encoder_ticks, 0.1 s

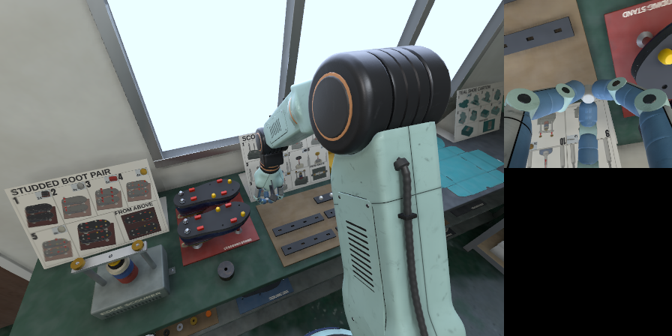R joints 4 25 107 0 42 -49, 469 -33 183, 0 0 -100, 71 70 0, 10, tips 0 -12 146, 12 6 146, -12 7 146. Torso joints 309. Base. Camera 47 181 767, 69 -26 -68, -35 -94 0
2093,2329,3270,2052,2531,1491,10,0,-12,146,12,6,146,-12,7,146,309,0,0,2048

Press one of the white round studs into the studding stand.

2035,2320,3279,2050,2532,1550,0,0,-3,141,0,-1,139,1,1,139,309,0,0,2048
